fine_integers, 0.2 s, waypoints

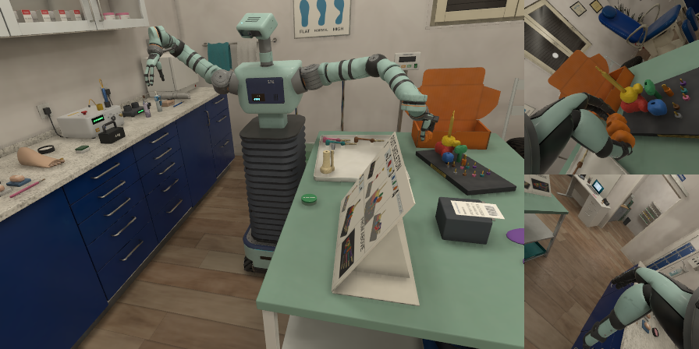R 392 -400 396, 0 0 -100, 100 0 0, 81, tips 13 -10 103, 18 89 104, 3 90 105. L 322 706 148, -18 10 -98, 84 -50 -20, 50, tips 13 -8 105, 17 -71 105, 3 -71 105. Base. Camera 1633 438 600, -86 -27 -44, -27 96 -8
39167,-40039,39647,-22203,-22197,-41,8060,1260,-1036,10329,1783,8899,10428,339,8962,10528,32222,70586,14763,-25726,-14664,1579,5043,1279,-814,10455,1750,-7135,10517,305,-7100,10512,0,0,0

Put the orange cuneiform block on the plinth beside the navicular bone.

39171,-40045,39639,-22196,-22187,-52,8060,1258,-1031,10331,1785,8896,10429,337,8961,10529,32216,74493,14785,-26840,-12347,1231,3540,1203,-2513,10256,1710,-6068,10441,325,-6441,10425,-4,5,-1
